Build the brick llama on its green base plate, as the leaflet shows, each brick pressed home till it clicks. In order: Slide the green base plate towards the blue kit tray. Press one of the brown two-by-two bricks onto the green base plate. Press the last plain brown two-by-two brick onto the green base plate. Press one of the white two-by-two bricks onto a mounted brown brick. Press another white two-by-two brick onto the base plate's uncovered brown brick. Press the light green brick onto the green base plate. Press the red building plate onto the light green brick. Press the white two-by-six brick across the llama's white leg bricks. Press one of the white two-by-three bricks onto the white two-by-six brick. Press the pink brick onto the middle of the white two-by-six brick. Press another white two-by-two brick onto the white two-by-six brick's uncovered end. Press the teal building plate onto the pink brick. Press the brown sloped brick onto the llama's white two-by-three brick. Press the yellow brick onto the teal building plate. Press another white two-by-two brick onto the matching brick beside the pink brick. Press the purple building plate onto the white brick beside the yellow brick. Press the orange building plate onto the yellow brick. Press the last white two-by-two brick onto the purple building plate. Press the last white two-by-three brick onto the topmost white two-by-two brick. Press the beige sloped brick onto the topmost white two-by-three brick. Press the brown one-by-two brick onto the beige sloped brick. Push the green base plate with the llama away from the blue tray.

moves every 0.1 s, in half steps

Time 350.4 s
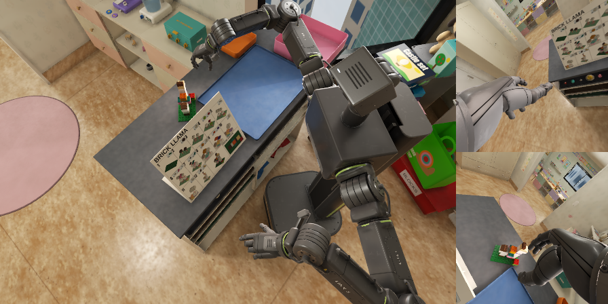C564 R463700445500600499405500532045t512511604i520568605m505568606r492534555l482533550e547673480 L514700272500600500599500489030t563442582i519390591m503406606r489431601l478453582e593687228

Lt485471480i504492493l489445491
Lt490489492i502498498m500493494l495476487
Lt498502504i501505505m500520511r500504503l500495495
Lt495510512i502512510m501567510r502545515l503519511
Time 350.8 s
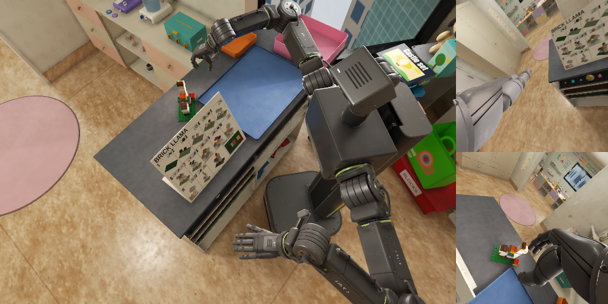C564 R463700445500600499405500532045t512511604i520568605m505568606r492534555l482533550e547673480 L514700272500600500599500489019t549414563i522384586m503380594r486383587l466400575e593687228

Lt488515515i502522515m501587478r505580494l510554507
Lt480515512m501567455r506576461l515567481
Lt483511506m500529456r503543452l511548462
Lt490506503i500506503l507518464
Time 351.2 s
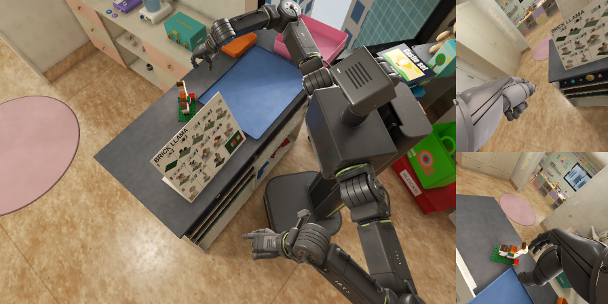C564 R463700445500600499405500532045t512511604i520568605m505568606r492534555l482533550e547673480 L514700272500600500599500489000t531430579i524405601m504467563r491469563l479468564e593687228

Lt497502500i500503501l503501483
Lt500502500m500499495r500500495
Lr500499496l501500498
Lt500502500
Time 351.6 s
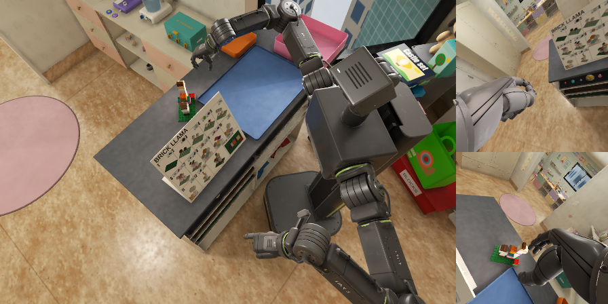C564 R463700445500600499405500532045t512511604i520568605m505568606r492534555l482533550e547673480 L514700272500600500599500489000t528433579i524408602m504467555r491469551l482469547e593687228

Ll500500499
Lr500500499
hold
hold
B500501499
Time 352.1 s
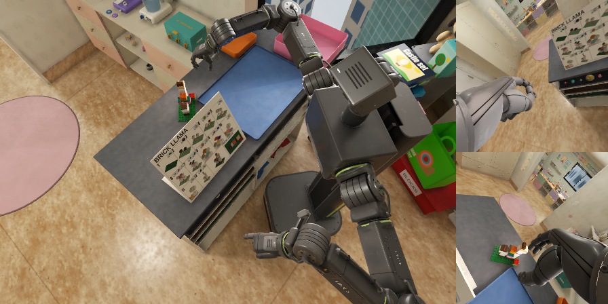C564 R463700445500600499405500532045t512511604i520568605m505568606r492534555l482533550e547673480 L514700272500600500599500489000t528434579i524408602m504466554r492468549l482469546e593687228

B501505496
B502511490
B504517485
B505522480
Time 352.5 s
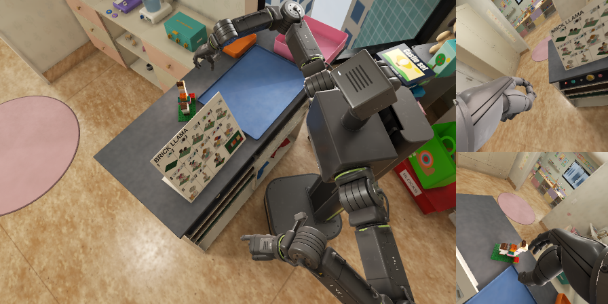C564 R466700445500600499406500535045t512511604i520568605m505568606r492534555l482533550e550673477 L511700269500600500599500485000t528434579i524408602m504466554r492468549l482469546e589687224

B506527475
B507532470
B509538465
B511543461
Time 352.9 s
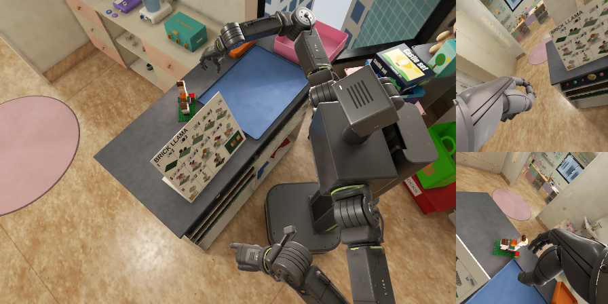C564 R473700442500600499410500544045t512511604i520568605m505568606r492534555l482533550e559673467 L502699263500600500597500476000t528434579i524408602m504466554r492468549l482469546e576687212

B512547457
B513551453
B514555449
B515559445
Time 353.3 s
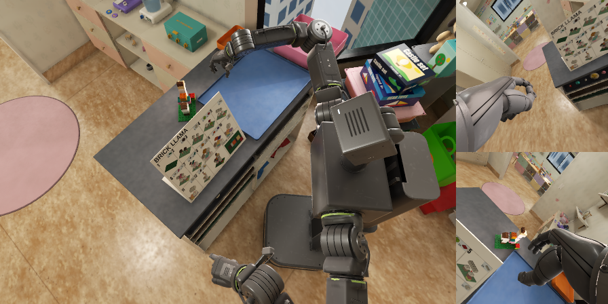C564 R483700436500600499417500556045t512511604i520568605m505568606r492534555l482533550e571673449 L486700255500600500593500463000t528434579i524408602m504466554r492468549l482469546e553686194

B516562442
B517565440
B517567438
B518569436
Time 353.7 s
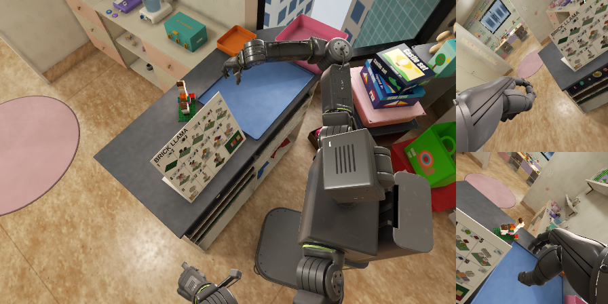C564 R494700427500600499429500570045t512511604i520568605m505568606r492534555l482533550e584673424 L464700248500600500584500447000t528434579i524408602m504466554r492468549l482469546e521686176

B519571434
B519572433
B520573432
B520573432
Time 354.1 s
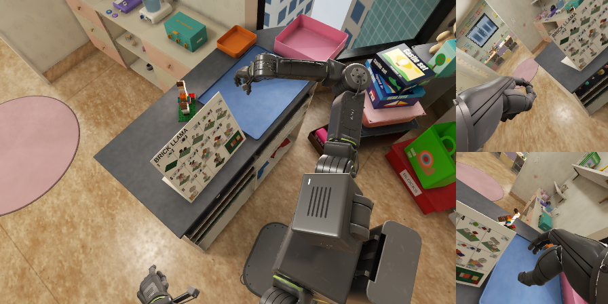C564 R505700414500600500444500583045t512511604i520568605m505568606r492534555l482533550e592673394 L440700245500600500572500431000t528434579i524408602m504466554r492468549l482469546e482686164

B520573432
B519572433
B519572433
B519570435
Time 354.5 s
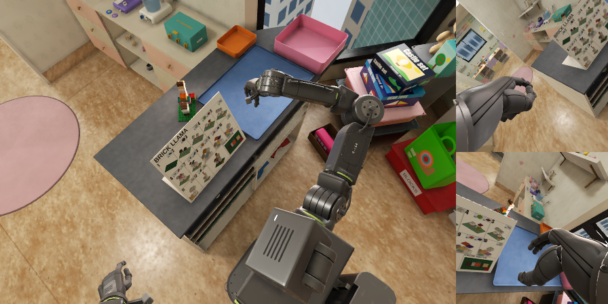C564 R513700400500600500462500592045t512511604i520568605m505568606r492534555l482533550e594673363 L416700247500600500557500418000t528434579i524408602m504466554r492468549l482469546e440686159

R502500499 B518568436
B517566439
B517564441
B516561444
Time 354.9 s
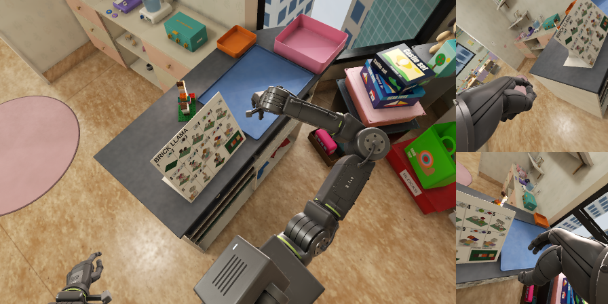C564 R517700386500600500479500598045t512511604i520568605m505568606r492534555l482533550e590673335 L394700253500600500541500409000t528434579i524408602m504466554r492468549l482469546e402686163

B514557447
B513553451
B512549454
B511545458
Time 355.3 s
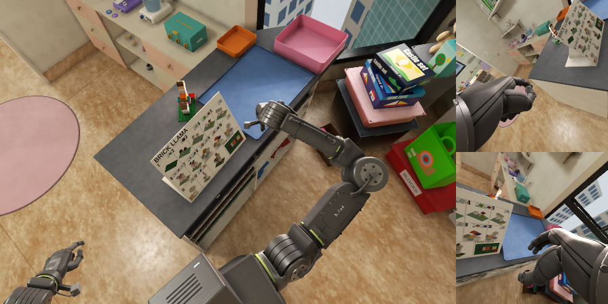C564 R519700374500600500493500600045t512511604i520568605m505568606r492534555l482533550e584673313 L378700261501600500528500404000t528434579i524408602m504466554r492468549l482469546e372687170

B510541463
B509536468
B507530472
B505525477
